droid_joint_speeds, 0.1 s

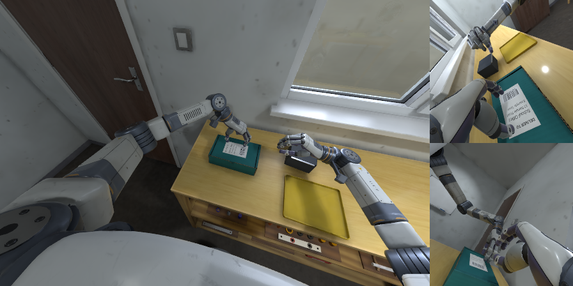R joints 36 38 -37 71 -34 71 90, 558 -135 171, 2 87 -50, 11 50 86, 16, tips 15 31 124, 24 63 125, 6 62 125, -10 40 66, -22 39 59. L joints 63 25 -65 71 94 -69 -54, 601 55 104, -1 -3 -100, -3 100 -3, 70, tips 15 -4 124, 24 -89 125, 7 -89 125, -10 -40 66, -22 -39 60. Torso joints 721. Base. Camera 125 21 629, 63 19 -75, 29 -96 0

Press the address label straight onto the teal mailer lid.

[0.00, 0.00, 0.00, -0.03, 0.01, 0.02, -0.01, 0.83, 0.000, 0.000, 0.000, 0.000, 0.000, 0.000, 0.000, 0.000, 0.000, 0.000, 0.000, 0.000, 0.000, 0.000, 0.000, -0.08, -0.09, -0.02, -0.13, -0.05, 0.08, -0.08, 0.27, 0.000, 0.000, 0.000, 0.000, 0.000, 0.000, 0.000, 0.000, 0.000, 0.000, 0.000, 0.000, 0.000, 0.000, 0.000, 0.000, 0.000, 0.000, 0.00]
